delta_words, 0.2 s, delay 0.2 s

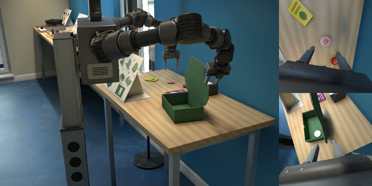R 337 495 1499, -14 82 56, 98 3 19, 44. L 208 621 2223, 0 100 0, 99 0 12, 70. Base. Camera 739, -1 34 94, 100 3 0

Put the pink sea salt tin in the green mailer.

R right 0 L left 1 down 66 away 2 open 6 B500500500
